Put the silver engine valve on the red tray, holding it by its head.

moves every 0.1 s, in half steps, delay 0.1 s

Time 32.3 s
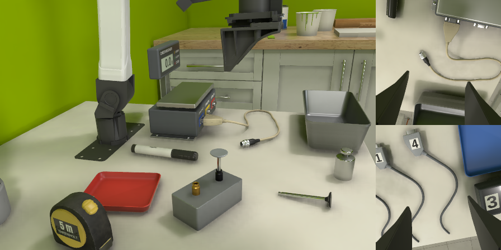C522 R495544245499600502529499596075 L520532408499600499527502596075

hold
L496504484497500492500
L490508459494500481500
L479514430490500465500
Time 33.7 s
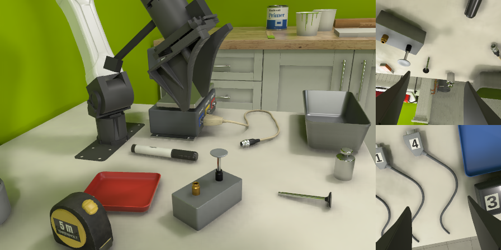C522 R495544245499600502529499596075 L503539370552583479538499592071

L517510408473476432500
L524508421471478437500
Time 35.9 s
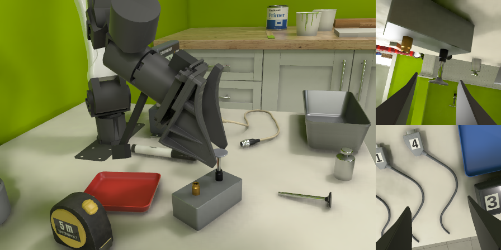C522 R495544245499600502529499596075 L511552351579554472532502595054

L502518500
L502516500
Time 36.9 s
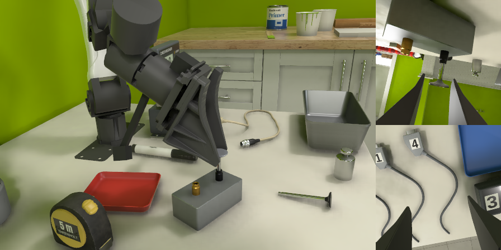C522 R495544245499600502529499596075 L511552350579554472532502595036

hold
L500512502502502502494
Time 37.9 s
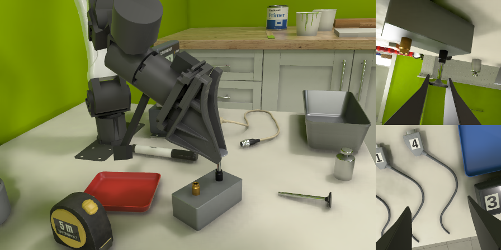C522 R495544245499600502529499596075 L512552351579555473532501595024

L492398499499498510500
L486396501496494517500
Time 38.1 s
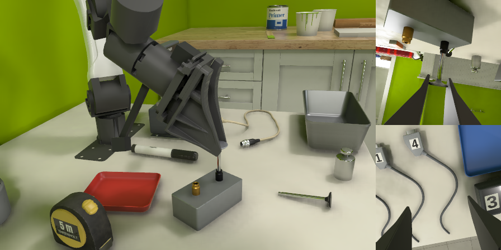C522 R495544245499600502529499596075 L512547351579556474532500595024

L476414504493486529500
L465446508490480541500
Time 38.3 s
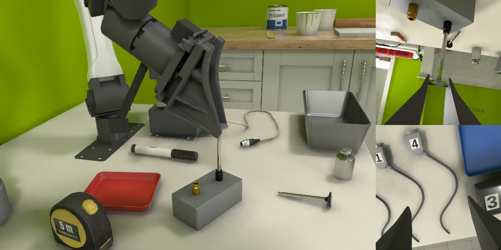C522 R495544245499600502529499596075 L512540350578557475531500595024

L455484517491476551500
L448516527498474561500
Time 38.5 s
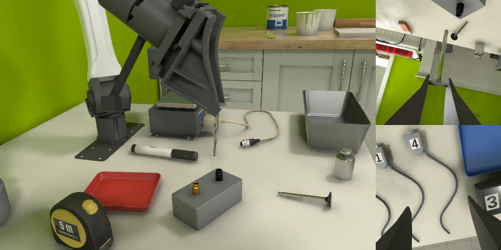C522 R495544245499600502529499596075 L511533349576560474527507596024

L443534530500472564500
L438534526498472564500
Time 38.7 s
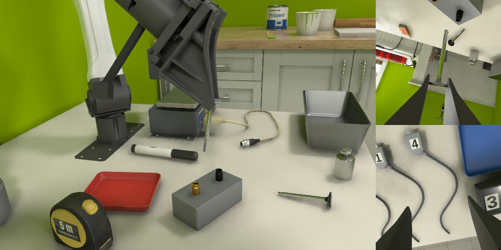C522 R495544245499600502529499596075 L509533350570568477521511597024

L436528521494470563500
L433524517492470563500
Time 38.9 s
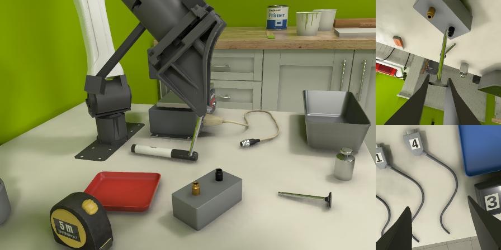C522 R495544245499600502529499596075 L505536352561577482514512598024

L433524515490468561500
L433524515490468561500
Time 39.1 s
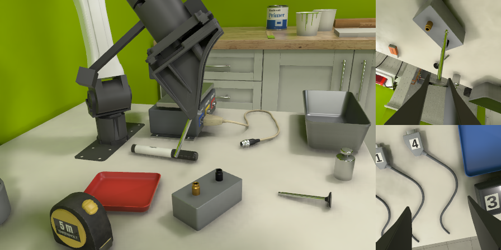C522 R495544245499600502529499596075 L502537354552584484506515599024

L433526513490468561500
L433526511490470561500
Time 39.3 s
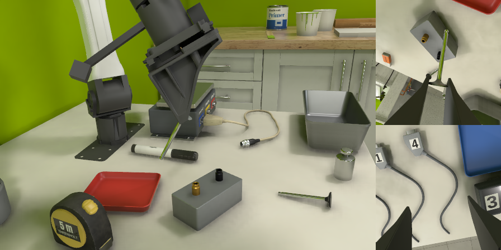C522 R495544245499600502529499596075 L498539355543589486498517599024

L434528507490470561500
L434532507490470561500
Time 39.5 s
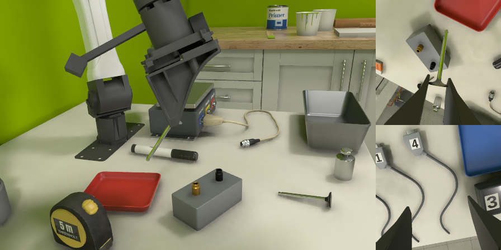C522 R495544245499600502529499596075 L495541356532594487489518598024

L432536507492470561500
L431544511492470563500
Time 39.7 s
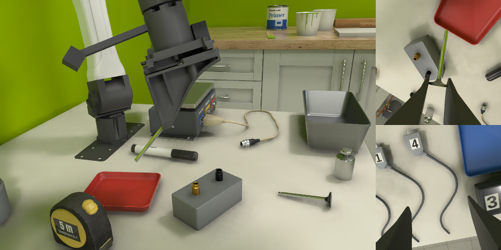C522 R495544245499600502529499596075 L492542356523596486481519596024

L431548511494470565500
L435548511494470565500
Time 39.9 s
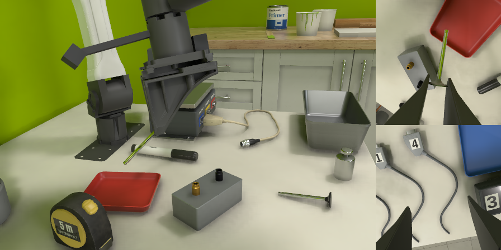C522 R495544245499600502529499596075 L488545357512598485473517595024

L440546506492468563500
L446544503492470561500
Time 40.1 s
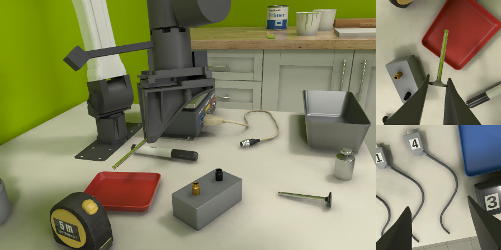C522 R495544245499600502529499596075 L485549359499599485465514593024

L452542501490470559500
L461538494490472555500
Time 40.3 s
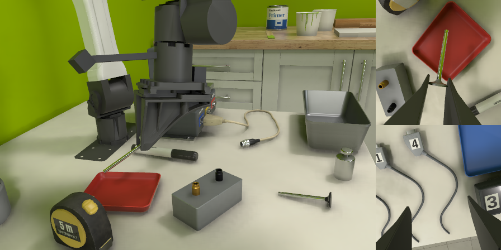C522 R495544245499600502529499596075 L481552360488598485458509590024

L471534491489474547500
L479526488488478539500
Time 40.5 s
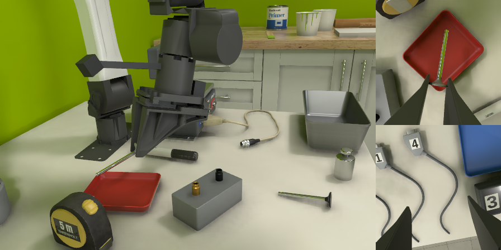C522 R495544245499600502529499596075 L479555361477596483451503587024

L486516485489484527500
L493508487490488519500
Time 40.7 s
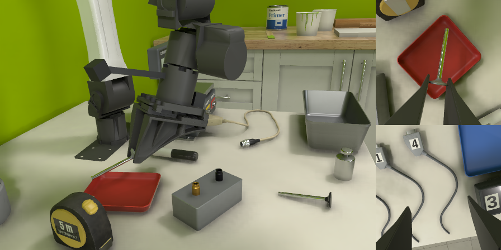C522 R495544245499600502529499596075 L477557361469593481447500585024

hold
hold
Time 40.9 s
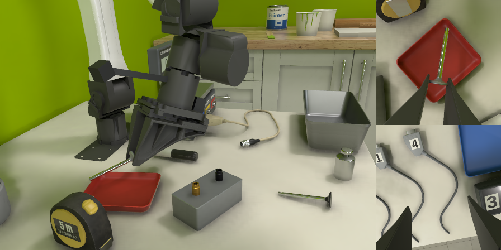C522 R495544245499600502529499596075 L477558360467592479446500584024

L491516493499494506500
L487528495501494506500
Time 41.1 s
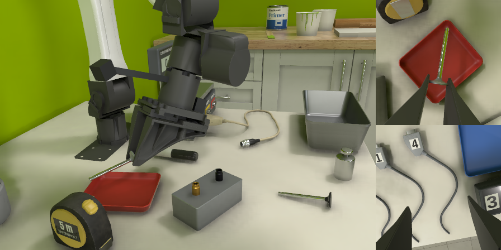C522 R495544245499600502529499596075 L477557360467591477445501584024

L483540496503492506500
L485544495
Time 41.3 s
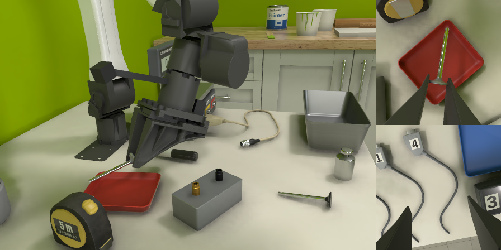C522 R495544245499600502529499596075 L477559360466591477445500583024

L489542493
L495538492
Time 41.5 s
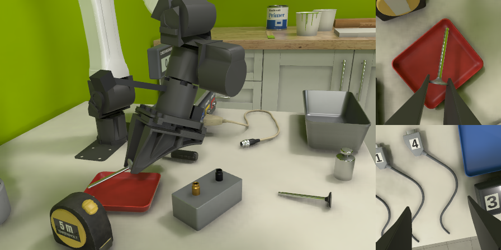C522 R495544245499600502529499596075 L476562360466591478444499583024

L497534490
L499532492
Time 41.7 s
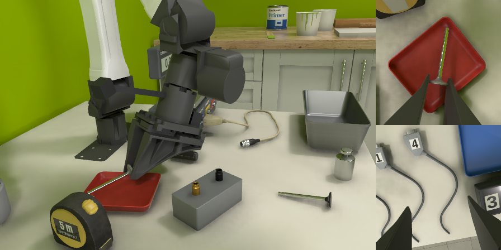C522 R495544245499600502529499596075 L475564360466591478443498582024

L497528492
L497524492
